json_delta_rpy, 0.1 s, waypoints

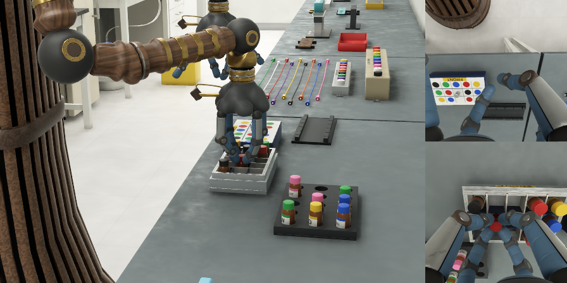R 508 -115 75, -1 0 -100, 74 67 -1, 18, tips 0 -19 179, 18 0 179, 0 19 178, -19 -1 179. L 398 321 173, 1 0 -100, -65 76 0, 12, tips 0 16 179, 146 0 158, 0 -16 179, -146 0 158. Camera 676 -1697 625, -14 94 -31, 99 14 -2

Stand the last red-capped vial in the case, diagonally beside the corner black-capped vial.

{"right": {"position": {"x": -0.1, "y": 0.0, "z": -0.1}, "rotation": {"roll": 0.0, "pitch": 0.0, "yaw": 0.1}, "grip": 0.12, "thumb": {"thumb_x": 0.0, "thumb_y": -2.5, "thumb_z": -0.8}, "index": {"index_x": 2.6, "index_y": 0.1, "index_z": -0.7}, "middle": {"middle_x": 0.0, "middle_y": 2.9, "middle_z": -0.7}, "ring": {"ring_x": -2.7, "ring_y": 0.1, "ring_z": -0.6}}, "left": {"position": {"x": 0.1, "y": 0.0, "z": 0.0}, "thumb": {"thumb_x": 0.0, "thumb_y": 0.0, "thumb_z": -0.4}, "index": {"index_x": -0.1, "index_y": 0.0, "index_z": 0.1}, "middle": {"middle_x": 0.0, "middle_y": -0.5, "middle_z": -0.1}, "ring": {"ring_x": 0.2, "ring_y": 0.0, "ring_z": 0.3}}}
